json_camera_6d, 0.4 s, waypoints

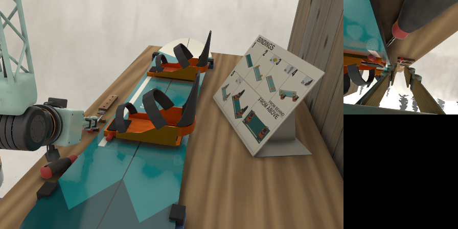R -253 19 927, 11 -2 99, -98 -13 11, 28. Base. Camera 483, 7 -89 -46
{"arm": {"position": [-0.253, 0.019, 0.927], "rotation": [-0.132, 0.991, 0.031, -0.985, -0.134, 0.110], "gripper": 0.028}, "base": [0.000, 0.000, 0.000]}

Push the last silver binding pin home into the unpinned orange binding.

{"arm": {"position": [-0.254, 0.038, 0.952], "rotation": [-0.134, 0.991, 0.021, -0.983, -0.136, 0.120], "gripper": 0.028}, "base": [0.000, 0.000, 0.000]}
